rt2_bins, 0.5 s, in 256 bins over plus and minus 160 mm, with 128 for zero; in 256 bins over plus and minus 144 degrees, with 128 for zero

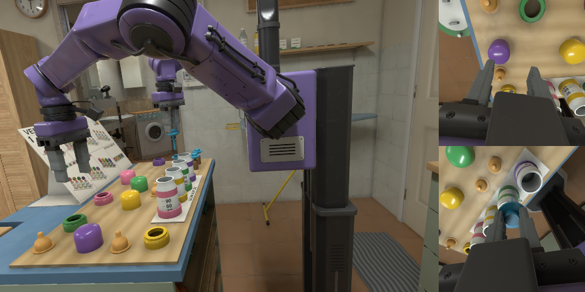R 377 -36 219, 0 -1 -100, -68 -74 1, 22. L 534 265 179, 0 -1 -100, -27 -96 1, 50. Base. Camera 137 784 344, 10 -97 -23, -99 -8 -8

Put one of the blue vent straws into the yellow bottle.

0 114 204 121 128 128 129 255 140 134 117 128 128 129 120 128 128 128
